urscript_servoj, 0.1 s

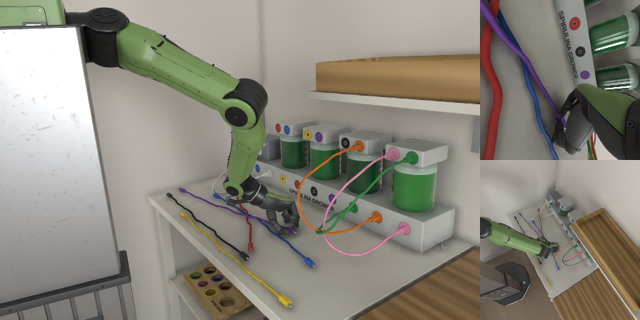R joints -52 49 88 -70 90, -1 -588 2, -59 -18 -79, 30 -96 0, 3, tips 18 33 106, 19 58 108, 7 45 63, -10 42 56. Torso joints 879. Base. Camera -837 -132 508, 90 -33 -28, -36 -93 -6
servoj([-0.8993, 0.8606, 1.5421, -1.2296, 1.5735])
rq_move(246)
set_thumb([0.018, 0.033, 0.106])
set_index([0.019, 0.058, 0.108])
set_middle([0.007, 0.045, 0.063])
set_ring([-0.010, 0.042, 0.056])
set_torso([0.879])
set_base([0.000, 0.000, 0.0000])

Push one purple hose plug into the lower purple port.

servoj([-0.9468, 0.8955, 1.6006, -1.2658, 1.6127])
rq_move(255)
set_thumb([0.019, 0.045, 0.100])
set_index([0.021, 0.045, 0.101])
set_ring([-0.010, 0.043, 0.056])
set_base([0.000, 0.000, -0.0002])
